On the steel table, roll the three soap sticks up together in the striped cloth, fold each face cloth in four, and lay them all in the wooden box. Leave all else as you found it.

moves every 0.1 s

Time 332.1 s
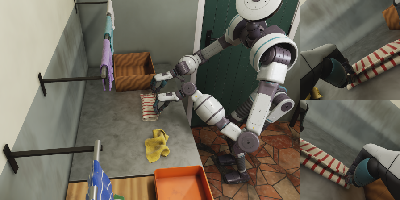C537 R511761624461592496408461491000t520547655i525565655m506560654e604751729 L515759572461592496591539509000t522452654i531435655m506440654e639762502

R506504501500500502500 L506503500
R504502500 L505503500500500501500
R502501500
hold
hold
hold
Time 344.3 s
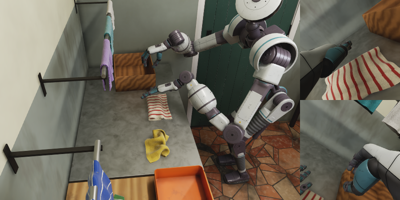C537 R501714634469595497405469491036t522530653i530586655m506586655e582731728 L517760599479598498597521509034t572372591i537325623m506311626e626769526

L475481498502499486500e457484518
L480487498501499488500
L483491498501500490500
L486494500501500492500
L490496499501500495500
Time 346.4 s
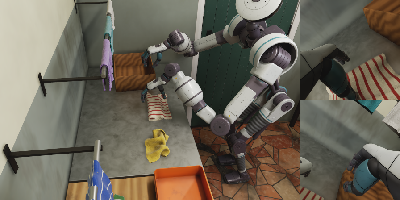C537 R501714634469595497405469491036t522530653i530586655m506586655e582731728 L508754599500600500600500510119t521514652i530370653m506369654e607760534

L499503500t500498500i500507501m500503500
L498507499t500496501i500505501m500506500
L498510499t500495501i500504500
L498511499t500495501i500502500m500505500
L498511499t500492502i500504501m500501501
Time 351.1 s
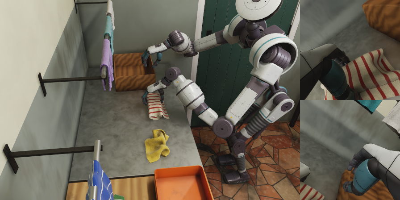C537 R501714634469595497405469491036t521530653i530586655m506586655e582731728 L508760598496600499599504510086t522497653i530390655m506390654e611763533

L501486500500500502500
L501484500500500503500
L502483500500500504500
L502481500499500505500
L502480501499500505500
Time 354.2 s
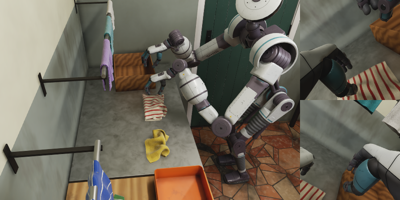C537 R501714634469595496405469491036t521530653i530586655m506586655e586746714 L509741598480598498597521510050t521477653i530406655m506407655e608760530

hold
R501501500 Li500501500m500501500
R503503499501497499500t500498500i500502500m500502500 L502500497500503499500t500496500i500505500m500505500
R505505498502494498500 L505500493499507498500t500498499i500502499m500502499
R507506498503490497500 L508500489499510498500t500492499i500505499m500503499
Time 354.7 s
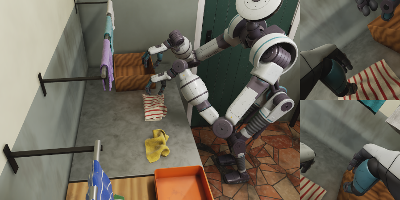C537 R503716634471596497406471485039t521528653i530588655m506588655e586746714 L510741597481598498598519503044t521474653i530410654m506410654e609759528

R509508497503488496500 L510501487499512497500t500498500i500502500m500501500
R511510497504486496500 L511501486499514496500t500498500i500502500m500501500
R512512497504485496500 L511501485498515496500t501492499i500506499m500504499
R512513497504483495500 L511502484498517496500t500501500i500500501m500501500
R512514496504483495500 L512502484499518496500i500498501
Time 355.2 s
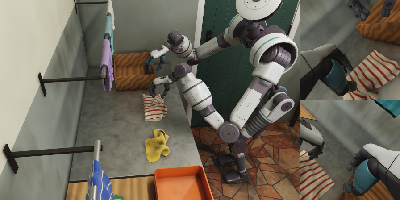C537 R509722632479598497412480457040t521528653i530588655m506588655e589745721 L516742589487599498596513475036t522469653i530413655m506413654e613757515

R511514496504483495500 L511502485499518496500m500498501
R510514496503483495500 L510502486499517496500
R509514497503483496500 L508502488499516497500
R508514497502483497500 L508503491500516497500
R508514497502484497500 L507504492500517497500
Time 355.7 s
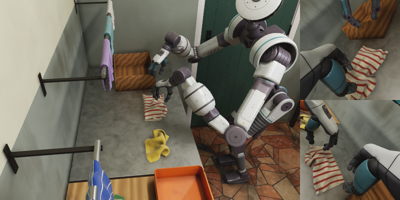C537 R515729630486599498428489431040t521528653i530588655m506588655e591743726 L522744583491600499584507447041t521473653i530412655m506412655e618752503

R507515497502483497500 L506504492500517497500
R507517496502482497500 L506504492500518498500
R507517496501481497500 L506505492500518498500
R507518496501481496500 L506505492500519498500
R507518497501481497500 L505505493500519497500
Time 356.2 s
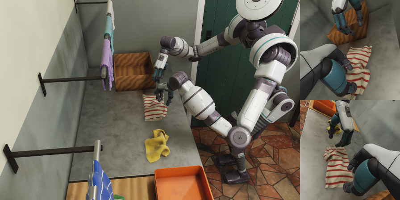C537 R519738628492600498455495411040t521528653i530588655m506588655e592742729 L525746579495600500562503422041t521473653i530412655m506412655e619747495

R506518497502481497500 L505506493500519497500
R506518496502481497500 L505507494500519498500
R506518496501482497500 L505507494500518498500
R506517496501483498500 L504506494500517498500
R505516497501484498500 L504505495500516498500
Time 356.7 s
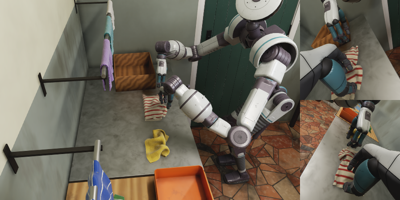C537 R523747626496600499487498401040t521528653i530588655m506588655e591741728 L528750576498600500533501405041t521473653i530412655m506412655e618743492

R504514497501485498500 L504505496500515498500
R504513498501487498500 L503505497500513499500
R503512498501489498500 L502504498500511499500
R502509498500491498500 L501503498500509499500
R501506498500493499500 L501502499500507499500
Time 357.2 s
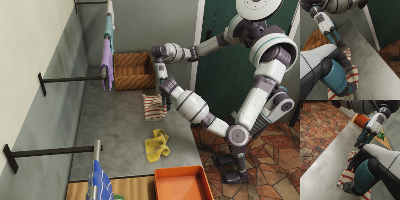C537 R524753625500600499508499400040t521528653i530588655m506588655e589741726 L529752574500600500512500401041t521473653i530412655m506412655e615741492

R501503499
hold
hold
hold
R500504498t500501500i500499500m500499500 L499503503500505500500t500499501i500501500m500501500
R500507496 L498507507500509500500
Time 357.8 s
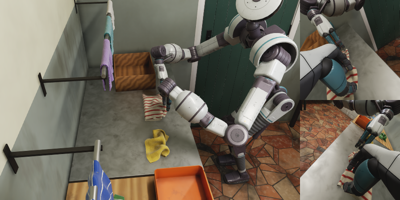C537 R525755624500600500510500400039t521528653i530588655m506588655e589741725 L529753575500600500506500400040t521472653i530412655m506412655e614741493

R500511494 L496511510500513500500t500499500
R499512493 L496512511500515500500
R499513493 L496512512500514500500
R499512494 L496513510500513500500
R500512495 L497512507500509500500
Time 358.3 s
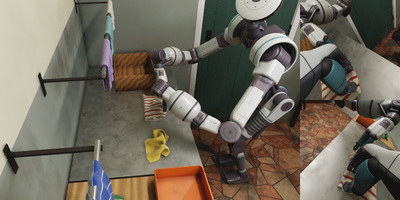C537 R524761621500600500510500400038t521529653i530587655m506587655e589744723 L527760581500600500481500402039t521471653i530412655m506413655e607741499

R500511497 L499511504500505500500
R501511499 L500511502
R501510500 L500511500
R500510500 L500510500
R499509500 L500509500
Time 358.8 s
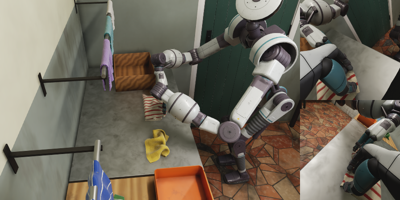C537 R524767620500600500510500400038t521529653i530587655m506587655e591746722 L527765581500600500479500402039t521472653i530412655m506413655e607743501

R500509500 L500509500
R500508500 L500508500
R500506500 L500506500
R500504500 L500504500
hold
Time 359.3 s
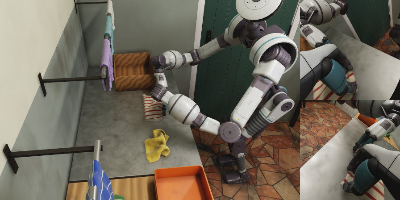C537 R524770620500600499510499400038t521529653i530587655m506587654e592747722 L527768581500600500479500402039t521472653i530412655m506413655e608744501

hold
L500501500
hold
Rm500501500
R501502500 L502500500500499500500
R503502501 L504500500500497500500
R505501501 L506500500500495500500
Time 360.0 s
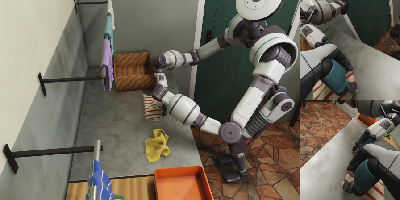C537 R525770621500600500510500400038t521529653i530587655m506587654e593747722 L528769581500600500481500402039t521472653i530413655m506413655e610744500

R506501501 L507500500500494500500
R506501501 L508500499500494500500
R507501501 L508500499500493500500
R507502502 L508500500500493500500
R506502502m500500501 L507500501500494500500
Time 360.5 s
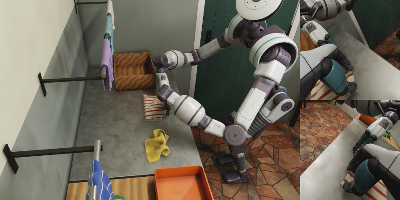C537 R528770621499600499510500400038t521529653i530587655m506587654e594747724 L532768581500600500493500400039t521472653i530413655m506413655e615746498

R505501501t501499500 L506501500500496500500
R504502501 L504501499500497500500
L502500499500498500500
hold
Rm500501500
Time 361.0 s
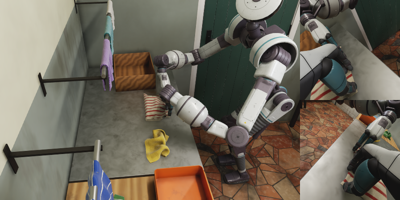C537 R529770621499600499510499400038t521528653i530587655m506587655e596748725 L534768581500600500498500400039t521472653i530413655m506413655e618747496

hold
Rt500501500
Rm500501501
hold
Rt500503500i500496500m500498500 Lt500497500i500504500m500503500
R500502500t500505500i500494500m500495500 Lt500495500i500507500m500505500
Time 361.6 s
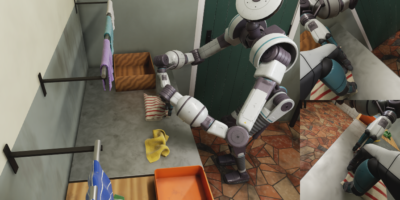C537 R529770621500600499510499400036t521529653i530586655m506587654e595748725 L534768581500600500498500400037t521471653i530414655m506413655e618747496

Ri500494500m500495500 Lm500505500
Rt500505500i500494500m500495500 Lt500496500i500507500m500505500
Rt500505500i500494500m500495500 Lt500496500i500507500m500505500
Ri500494500m500495500 Lt500496500i500507500m500505500
Rt500505500i500494500m500495500 Lt500496500i500507500m500506500
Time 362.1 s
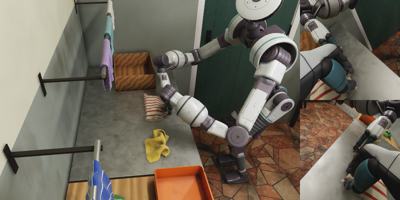C537 R529770621500600499510499400021t521536653i530577655m506578654e595748725 L534768581500600500498500400020t521464653i530425655m506422655e618747496

Rt500505500i500493500m500495500 Lt500496500i500507500m500506500
Rt500505500i500493499m500495500 Lt500495500i500507500m500506500
Rt500505500i500493499m500495500 Lt500495500i500508499m500506500
Rt500506500i500494500m500495500 Lt500495500i500508499m500506500
R500502500t500506500i500495500m500495500 Lt500495500i500506499m500506500
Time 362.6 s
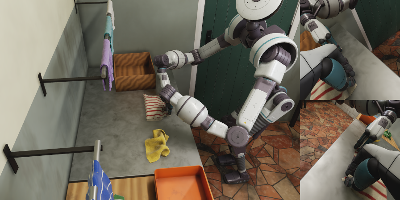C537 R529770621500600500510500400006t522542654i530567655m506570654e595747725 L534768581500600500498500400003t522457653i530436655m506431655e618747496

Rt500507500i500494500m500495500 L499501500t500495500m500506499
Rt500507499i500495499m500495500 Lt500495500m500506500
Rt500509499i500495499m500495500 Lt500494500m500505500
Rt500506499i500497499m500494500 Lt500494500
Rt501513496i500492497m500497498 L500501500t500492499m500502499
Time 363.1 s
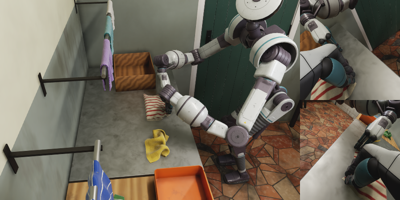C537 R529770621500600500510500400000t521545655i530564655m506564655e595747725 L533768581500600500498500400000t521453654i530438655m506438656e618747496

Rt502523493i499486495m501494497 Lt500493498i500504499m500503499
Rt503532488i499482492m501492495 Lt501485495i499510497m500506497
Lt502477491i499515494m501509496
Lt503473489i499518492m501510494
Ri492488495 Lm501509495
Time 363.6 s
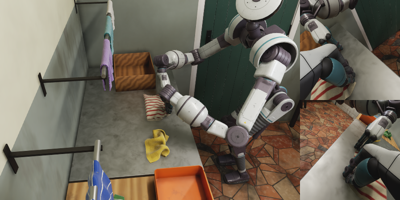C537 R529770621500600500510500400000t521548654i537558653m506563654e595747725 L534768581500600500498500400000t520451654i528440654m505439655e618747496

R500502499 L500501500
L500501501
Ri497484493
L499501501
R500502499 L499501501
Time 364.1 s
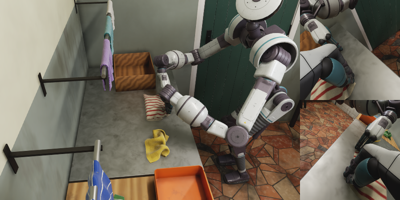C537 R529770621500600500510500400000t519549654i535558654m505564654e595748725 L534768582500600500498500400000t520452654i526440654m505439655e618747496

Ri493488495
Ri493490495 L500501501
Ri495487494
Rt508526490
hold
hold
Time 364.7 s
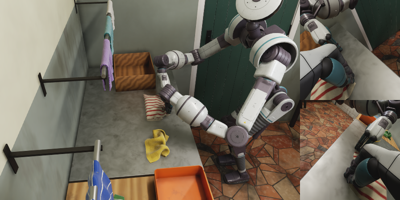C537 R530770621499600499510499400000t517550653i533558653m505566655e595748724 L534768582500600500498500400000t520452654i526440654m505439655e617747497

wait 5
R500500500 L499499500
R500497500 L499497500500499500500
R500494500m501489495 L499493500500498500500
R500490500 L500490500500498500500
R500488500 L500488499500498500500
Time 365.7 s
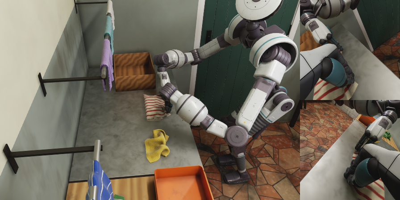C537 R530767621500600499510499400000t517550653i533558653m505566655e594747724 L533765582500600500500500400000t520452654i526440654m505439655e617746496

R500488500 L500488499500498500500
R500488499 L499487500500498500500
R500487499 L499487500500498500500
R500486500 L500486500500498500500
R500485500 L500486499500498500500
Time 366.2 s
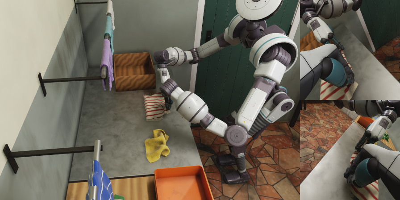C537 R530760621500600500510500400000t516550653i533558653m505566655e592745724 L533758582500600500504500400000t520452654i526440654m505439655e615745495

R500484499500500501500 L499484499500498501500
R499482499 L499482499500498501500
R499481500500500502500 L499480499500498501500
R500481500e495497498 L499481499500498502500
R500483500500500502500 L499483500500498502500
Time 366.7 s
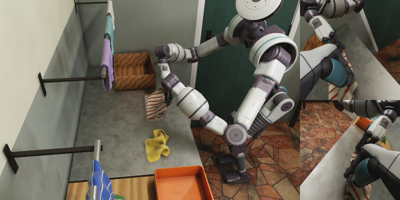C537 R529750620497600499510500400000t516550653i533558653m505566655e589742724 L533749581497600500508500400000t520452654i526440654m505439655e613742494

R499485499 L499485500500498502500
R499487499500500501500 L499487499
R500491499500500501500 L500491499500499501500
R500495500 L500495500
L500498500
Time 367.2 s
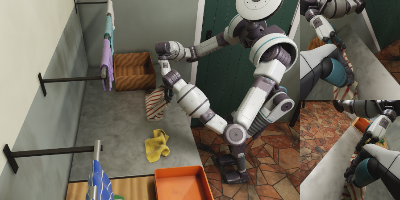C537 R529745620495600499510500400000t516550653i533558653m505566655e587741723 L532744581495600500510500400000t520452654i526440654m505439655e612740493

hold
hold
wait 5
R500499500
R498495500 L498496500
R495491500500500501500 L495491500
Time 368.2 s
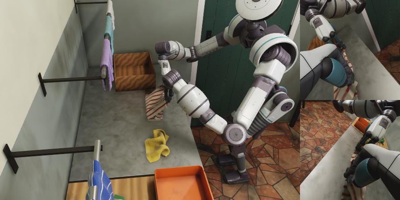C537 R529744620495600499510500400000t516550653i533557653m505566655e586740723 L532743581495600500510500400000t520452654i526440654m505439655e612740494

R493487499 L492486499500500501500
R491484499 L491483499
R489481499499500501500 L489481499500499501500
R488480499 L488480499500499501500
R488481499500500501500 L487480499500500502500
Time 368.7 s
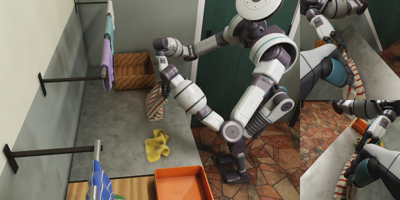C537 R523736620494600499510499400000t517550653i533557653m505566655e581736721 L527734580493600500510500401000t520452654i526440654m505439655e605736495

R487480499500500502500 L487481499
R487483498 L487484498499500501500
R487486499500500501500 L487487498499500501500
R487489499500500501500 L487488499500500502500
R486489499500500502500 L486490499
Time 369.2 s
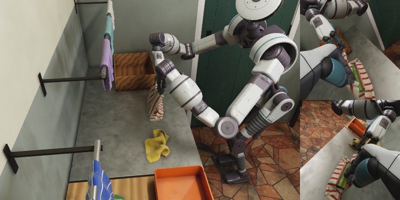C537 R516728619491600499510499400000t516550653i533557653m505566655e575731718 L520726580491600499510500400000t520452654i526440654m505439655e599731497

R484490498500500502500 L484490499500500502500
R483490498500500502500 L483491498
R483491498 L483491498500500502500
R483491499500500502500 L483492498
R483492499 L483492498500500502500
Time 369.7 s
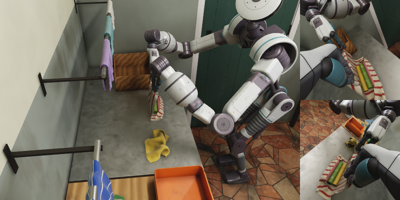C537 R507723618489599499510500401000t516550653i533557653m505566655e570727714 L511721579489599499510500400000t520452654i526440654m505439655e593727499

R484493499500500502500 L484492498
R486494498 L486494499
R488495499500500502500 L488496499499500501500
R490496499 L490497499499500502500
R492497500 L493498500
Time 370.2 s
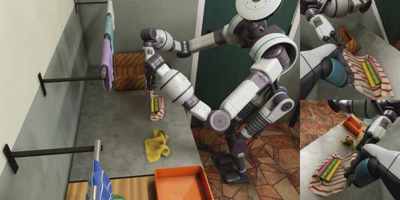C537 R500720617486599498510500401000t517550653i533557653m505566655e566723711 L503718578487599498510500400000t520452654i526440654m505439655e589723502

L496498500
hold
hold
hold
hold
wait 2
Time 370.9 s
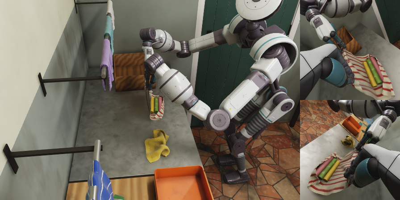C537 R499720617486599498510500401000t517550653i533557653m505566655e566723711 L502718578486599498510500400000t520452654i526440654m505439655e588723502

R495501499 L495501499
R489502499500500501500 L489503499500500501500
R484503498 L483504498
R480505498499501502500 L480506498500500502500
R477506497499500503500 L476506497
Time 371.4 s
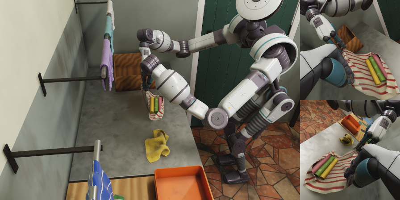C537 R493721617485599498510499400000t516550653i533557653m505566655e564722708 L496719577485599498510500400000t520452654i526440654m505439655e586722504

R475506498500500503500 L475508497500499502500
R474507498500500503500 L473507497500500503500
R474508497 L473509497499500503500
R475509497500500503500 L474509497499500503500
R475509498 L476510498500500503500
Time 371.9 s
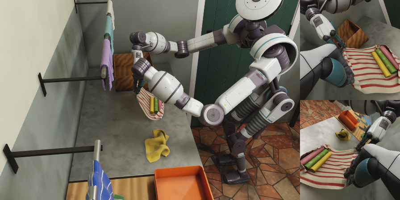C537 R479725615481598498510499401000t516550653i533557653m505566655e561719703 L482724576481598498510500400000t520452654i526440654m505439655e581719509

R477511498500501503500 L477511498500500503500
R478513497500500504500 L477514498500499503500
R478517498500500504500 L478518498499499503500
R477519498499500503500 L478520498499500504500
R477520498499500503500 L478520497
